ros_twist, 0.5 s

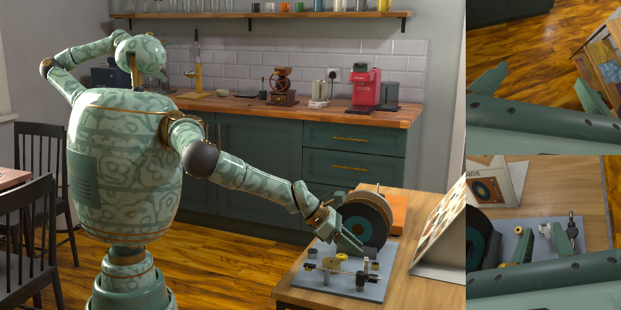R 228 -748 105, 42 -65 -63, -84 -54 0, 33. L 410 320 442, 66 -16 -73, -24 -97 -1, 110. Base. Camera -886 -1412 724, 68 68 -28, 71 -71 -1

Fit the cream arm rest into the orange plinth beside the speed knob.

right_twist: {linear: {x: 0.026, y: -0.043, z: -0.057}, angular: {x: 0.00, y: 0.00, z: 0.02}}
right_gripper: {position: 0.033}
left_twist: {linear: {x: 0.000, y: 0.000, z: 0.000}, angular: {x: 0.00, y: 0.00, z: 0.00}}
left_gripper: {position: 0.110}
cmd_vel: {linear: {x: 0.000, y: 0.000}, angular: {z: 0.000}}
